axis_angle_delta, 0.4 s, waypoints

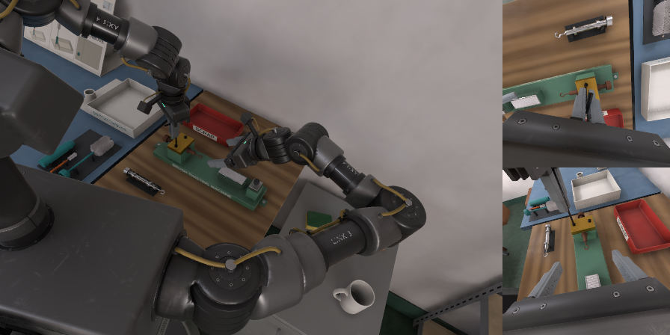R 506 -150 127, 21 74 -64, 96 -28 0, 92. L 519 1 145, -1 0 -100, 68 74 0, 5. Base. Camera -79 -260 790, 64 2 -76, 21 -96 16

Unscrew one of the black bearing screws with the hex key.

right position: 0.0 0.0 0.0
left position: 0.5 0.2 0.0; rotation: 0.00 0.00 -1.00 58.3; gripper: 0.0
base: 0.0 0.0 0.1
